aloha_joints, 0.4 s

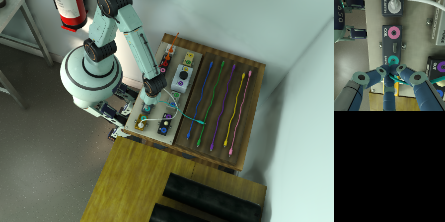R joints 30 2 126 9 54 -6, 258 -146 889, -14 11 -98, 85 -50 -18, 0, tips 0 -7 149, 7 5 149, -8 4 149. Torso joints 158. Base. Camera 456 -778 2196, -7 43 -90, 95 31 8
[0.525, 0.028, 2.194, 0.150, 0.936, -0.096, 0.00, 0.000, -0.007, 0.149, 0.007, 0.005, 0.149, -0.008, 0.004, 0.149, 0.158, 0.000, 0.000, 0.000]

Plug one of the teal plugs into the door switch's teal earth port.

[0.531, 0.045, 2.202, 0.154, 0.911, -0.108, 0.02, 0.000, 0.008, 0.141, -0.010, -0.005, 0.138, 0.008, -0.005, 0.139, 0.158, 0.000, 0.000, 0.000]
